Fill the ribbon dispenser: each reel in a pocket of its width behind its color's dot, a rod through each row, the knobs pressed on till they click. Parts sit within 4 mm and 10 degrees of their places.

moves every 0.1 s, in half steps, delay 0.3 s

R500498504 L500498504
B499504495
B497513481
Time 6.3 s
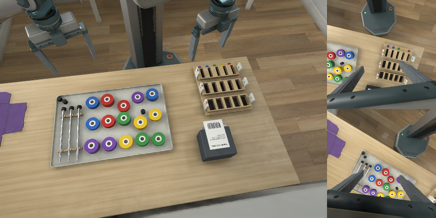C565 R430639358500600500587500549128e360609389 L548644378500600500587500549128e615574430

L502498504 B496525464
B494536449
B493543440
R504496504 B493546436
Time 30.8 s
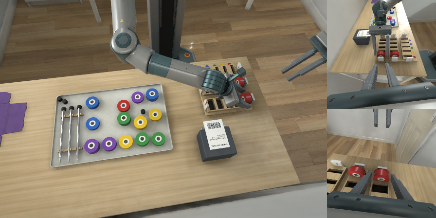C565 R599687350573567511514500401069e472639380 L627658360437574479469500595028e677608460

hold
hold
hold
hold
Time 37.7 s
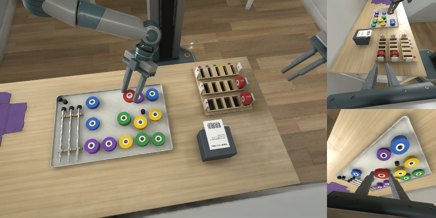C565 R477675350468584456575494434054e417593388 L627658360437574479468500595028e677608460

R667484567532524445500
R670490568532524445500e553528475
R672494567531522445500e551534476
R672496567531524445500e549544477
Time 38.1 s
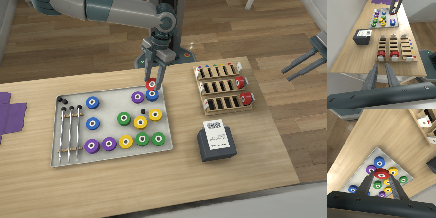C565 R502670360488596473564486424054e426592384 L627658360437574479469500595028e677608460

R674498567531524445500e552552478
R674500567533524442500e552564480
R673502565531524443500
R673502565531524443500
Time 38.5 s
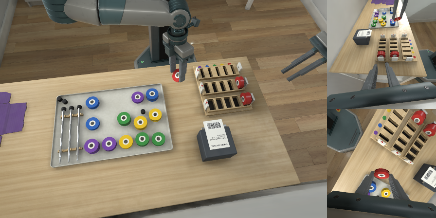C565 R529669370514598490549484414054e434597381 L627658360437574479468500595028e677607460

R672504563531524443500
R672506561532524445500
R667512560532524445500e557606495
R655520556528522448500e559608500
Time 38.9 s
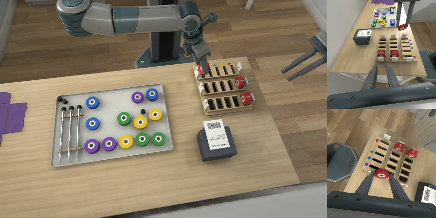C565 R556669380542591502533487406054e443608378 L627658360437574479468500595028e677607460

R638530549524520453500e555610506
R604542538517514464500e544602510
R572552526513510476500e532588512
R541552515e523564511
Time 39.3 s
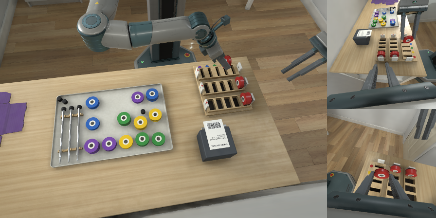C565 R581672389565575509519496402054e452623377 L627658360437574479468500595028e677607460

R520542508
R508526504
R501512502499500498500
hold
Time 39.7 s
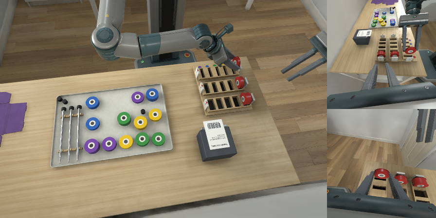C565 R591680392573568511514500401054e457634379 L627658360437574479468500595028e677607460

hold
hold
hold
hold
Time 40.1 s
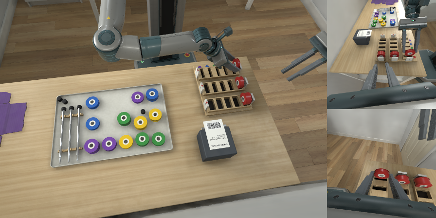C565 R591682392573568511514500401054e457636379 L627658360437574479469500595028e677607460

R496502501
R496506501
R496510501
R497512503
R497512503
R497514503
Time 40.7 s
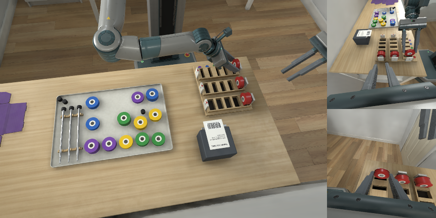C565 R591683392573568511515500401054e457637379 L627658360437574479469500595028e677607460

R498514501
R498514501
R498514501
R499514503
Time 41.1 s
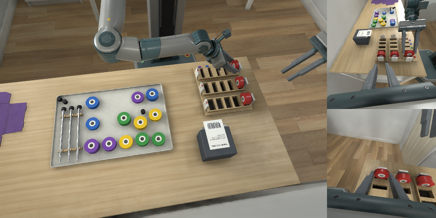C565 R591685392573567511515500401054e457638380 L627658360437574479469500595028e677607460

hold
R497504503500500500515
R497500503500500500512
hold
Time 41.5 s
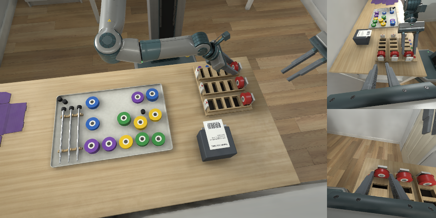C565 R591687392573567511515500401054e457639380 L627658360437574479469500595028e677607460

hold
R498498501
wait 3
R499486503
R496472501
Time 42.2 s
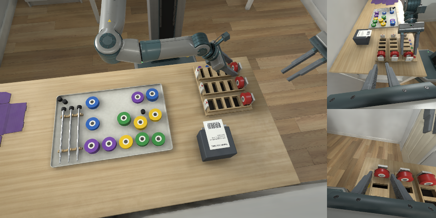C565 R591688392573568511515500401066e457640380 L627658360437574479468500595028e677607460

R490450497499500503500
R479434488498500505503
R456432471496500514500e484424484
R429440453496500525500
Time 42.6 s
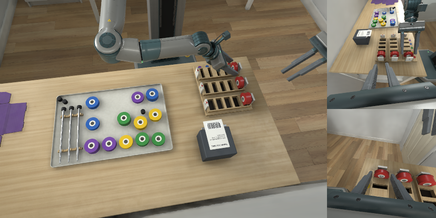C565 R591685392573568511514500401066e456638380 L627658360437574479469500595028e677607460

R400456433495500535500
R378472418496500544500
R364482408494500549500
R359490405494500551500
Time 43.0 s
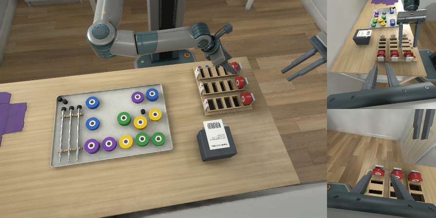C565 R582675386565575509514499401069e453625377 L627658360437574479469500595028e677607460

R356492402492500551500
R356496402493500553500e490430501
R353496401493500553500e494432502
R353496401493500553500
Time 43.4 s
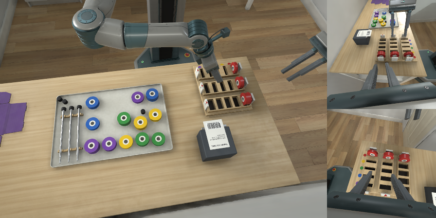C565 R564673372546588506514500401069e448615377 L627658360437574479469500595028e677607460

R353494401493500553500
R353498401493500553500
R351500401493500553500
R353502399491500554500
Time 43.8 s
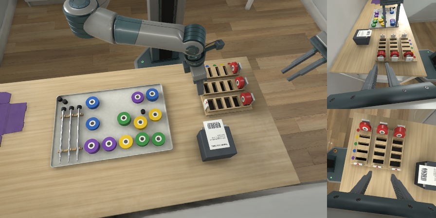C565 R541673356520598503514500401069e445605378 L627658360437574479468500595028e677608460

R351502400491500554500
R353502399491500554500
R351502401491500554500
R353504401491500554500
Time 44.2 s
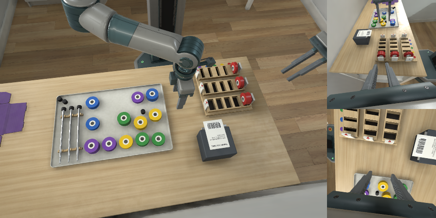C565 R516673338489599499514500401069e447598378 L627658360437574479468500595028e677607460

R353506401491500554500
R356512402491500554500
R361522406491500552500
R372530413491500548500
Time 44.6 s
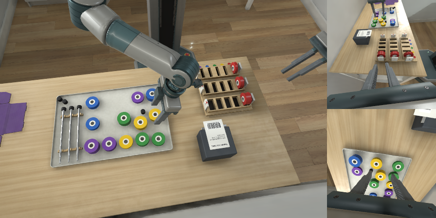C565 R493674322462592495514501401069e452598377 L627658360437574479468500595028e677607460

R397542430492498539500
R423548449493498530500
R453544470
R474536486
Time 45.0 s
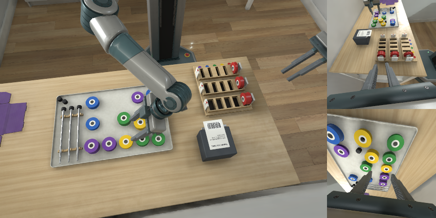C565 R475678309442581493513501401069e457601376 L627658360437574479468500595028e677607460

R490524495
hold
hold
hold
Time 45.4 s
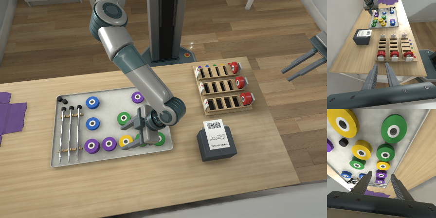C565 R468685304434575491514500401069e463609376 L627658360437574479468500595028e677607460

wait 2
R499506503
R499516503
R499530503501500502500
R499542503
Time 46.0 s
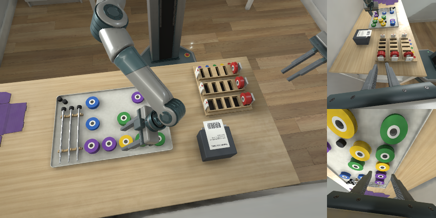C565 R468686304434575490514500401069e463610376 L627658360437574479469500595028e677607460

R499542503
R499534503
hold
hold
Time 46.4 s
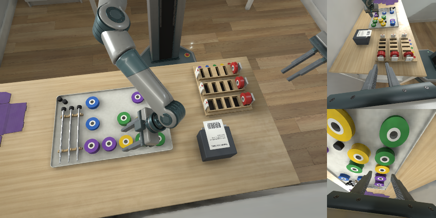C565 R468691304433574491514500401069e465614376 L627658360437574479468500595028e677607460

hold
R499500503499500498460
R499500503500500500460
R499498503500500500460
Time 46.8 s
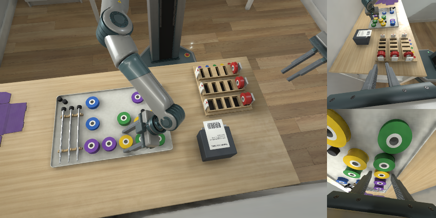C565 R468694304433574491514500401069e466616376 L627658360437574479469500595028e677607460

R499498503
hold
hold
R497498503500500500490
R497498503500500500490
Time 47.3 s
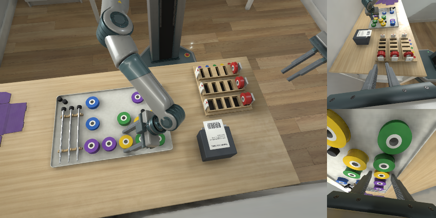C565 R468694304433574491514500401056e466616376 L627658360437574479468500595028e677607460

R497498503499500498490
hold
hold
R499498503500500500500
hold
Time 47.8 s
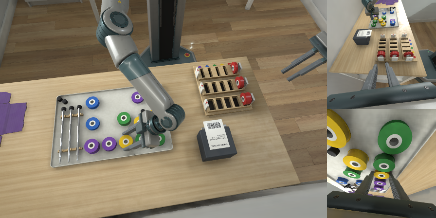C565 R468694304434574491514500401055e465615376 L627658360437574479469500595028e677607460

hold
hold
hold
hold
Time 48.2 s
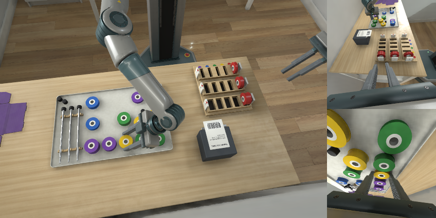C565 R468694304434574491514500401055e466616376 L627658360437574479469500595028e677607460

R497488503
R497476503
R502452506499500498500
R508432512501500496500
R528416526502500487500
R549412542503500478500
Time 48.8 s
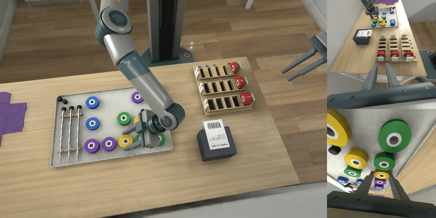C565 R468691304434574490514500401055e465613376 L627658360437574479469500595028e677607460

R575418563504502469500e460424508
R598428580507502459500e456434509
R615442593509502452500
R624456601510500450500
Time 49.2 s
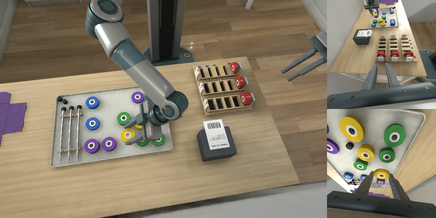C565 R475678309441580491515499401055e458602376 L627658360437574479469500595028e677607460

R630472605509500446500
R633484608509500446500
R638488611510502444500
R640492610510500444500
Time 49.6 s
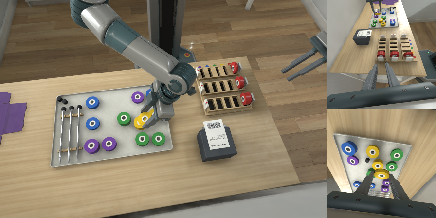C565 R494671324463593494515499401055e450595378 L627658360437574479469500595028e677607460

R641494612509500442500
R641496612509500442500e471534502
R640498610509500442500e473540501
R640498610511500441500e483544500
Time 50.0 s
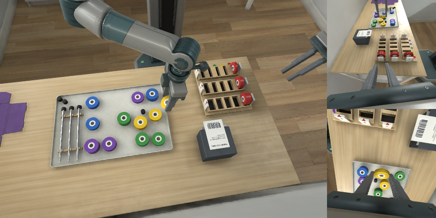C565 R516670340492600498515499401055e444597379 L627658360437574479469500595028e677607460

R640500610511500441500
R641502612511500441500
R640502610509500442500
R638502611509500442500
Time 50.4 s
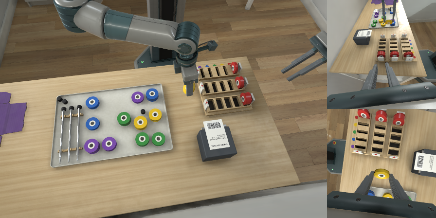C565 R538670357522598502515499401055e440602379 L627658360437574479469500595028e677607460

R638504611509500442500
R635508608510500444500
R623520599509500448500
R609530587507500453500e530598507
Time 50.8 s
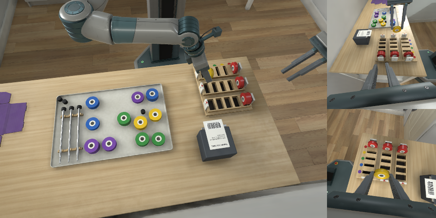C565 R559670374550586507514499401055e441613378 L627658360437574479469500595028e677608460

R583544567505500465500
R556552544503500478500
R533548527502500487500
R515538514
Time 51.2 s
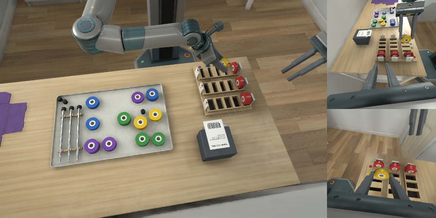C565 R577674388570571510514500401055e445627379 L627658360437574479468500595028e677607460

R506524506
hold
R499504503
hold
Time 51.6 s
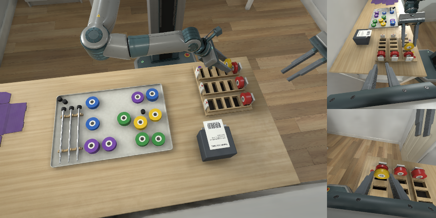C565 R582681391573567510514500401055e447635380 L627658360437574479469500595028e677607460

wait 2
R498500501
R498504501
R498508501
R498510501
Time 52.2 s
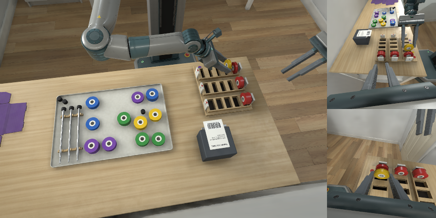C565 R582682391573567510514500401055e447636380 L627658360437574479469500595028e677607460

R498512501
R498512501
R498514501
R499514503
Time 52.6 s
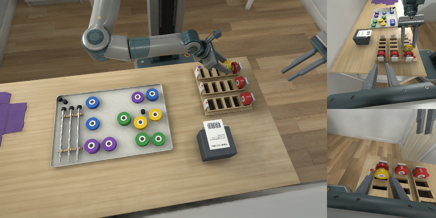C565 R582684391573567511514500401055e447637380 L627658360437574479468500595028e677607460

R499514503
R499514503
hold
R497504503500500500514
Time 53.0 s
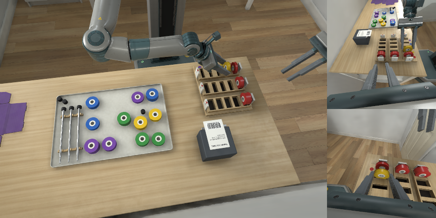C565 R582686391573567510514500401055e447638381 L627658360437574479469500595028e677607460

R497500503500500500511
hold
R498498501
hold
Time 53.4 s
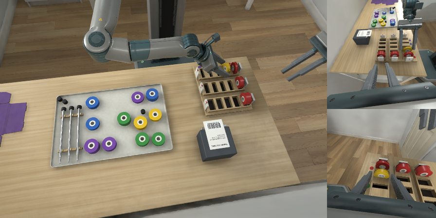C565 R582688391573567511514500401066e447639381 L627658360437574479469500595028e677607460

hold
hold
hold
hold
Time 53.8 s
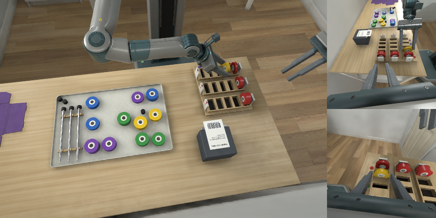C565 R582688391573567511514500401066e447639381 L627658360437574479468500595028e677607460

R499488503
R496474501
R493452498499498503500
R483438493498498507503
R463436479493496517500e500418483
R441442465491494529500
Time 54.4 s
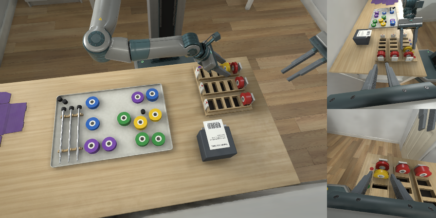C565 R582685391573567511514500401066e447637381 L627658360437574479469500595028e677607460

R416458449485492541500
R399474436482490551500
R386484428480488558500
R381488425481488560500
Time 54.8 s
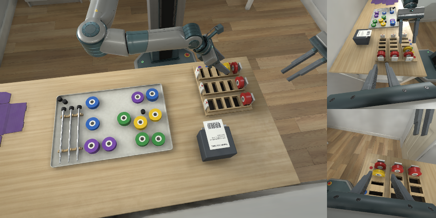C565 R574676386564576509517497402069e446624378 L627658360437574479469500595028e677608460

R378490424479488562500
R377490422479488562500
R377492422479486562500e530424500
R375494421479488562500e532432501
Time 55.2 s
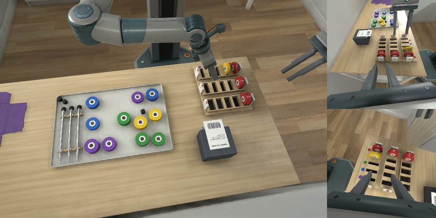C565 R557674374537593503525493403069e446608377 L627658360437574479468500595028e677608460

R375498421479488562500e537440502
R376502418477488563500
R376506418477488563500
R376508418477488563500
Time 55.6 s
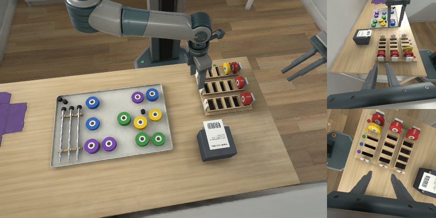C565 R540673363509599495533492406069e449599377 L627658360437574479468500595028e677607460

R379512419477488563500
R379516419477488563500
R384522424479488560500
R395528429481488555500
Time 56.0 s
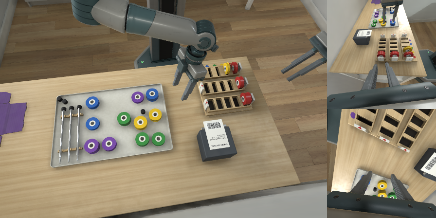C565 R521674350478596483542494409069e454593378 L627658360437574479468500595028e677608460

R414536443484490544500
R437544458488492534500
R462542475492494520500
R481534488
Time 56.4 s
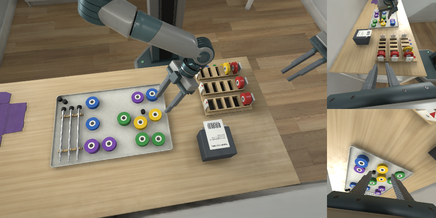C565 R502679337449580470549499413069e460593377 L627658360437574479468500595028e677608460

R492520496
hold
R496504501498500501500
hold
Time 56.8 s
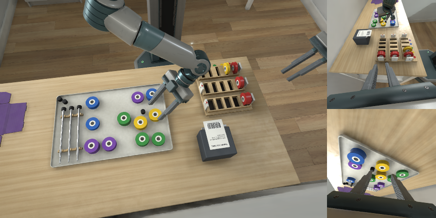C565 R498684333443575466551500414069e462597377 L627658360437574479468500595028e677607460

hold
hold
R499506503
R499516503
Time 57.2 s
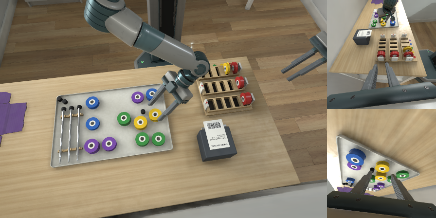C565 R498685333443574466551500414069e462598377 L627658360437574479468500595028e677607460

R499532503
R496542501
R496542501
R498534501
hold
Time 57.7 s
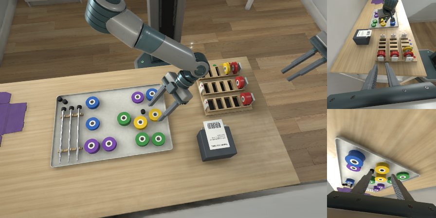C565 R498689333442574466551500414069e463600376 L627658360437574479468500595028e677608460

R499508503500500500500
hold
hold
R498500501500500500460
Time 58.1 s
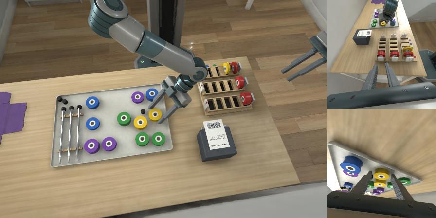C565 R498694333442574466551500414069e464603376 L627658360437574479469500595028e677608460

R498498501500500500460
R498498501500500500460
R498498501500500500490
R497498503500500500490
